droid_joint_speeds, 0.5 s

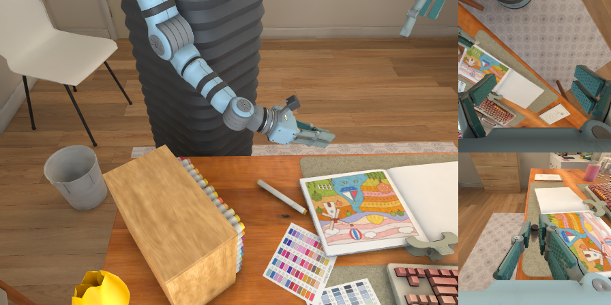R joints 16 -3 52 82 -40 79, 511 -34 116, 67 66 -34, 71 -71 0, 14. L joints 67 0 46 0 -113 0, 551 212 334, 0 0 -100, 0 100 0, 120. Torso joints 463. Camera 721 -607 676, -46 49 -74, 73 69 1

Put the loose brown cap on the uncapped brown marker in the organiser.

[-0.12, 0.01, 0.29, -0.30, 0.02, 0.25, 1.00, 0.00, 0.00, 0.02, 0.00, -0.01, 0.00, 0.00, -0.002]
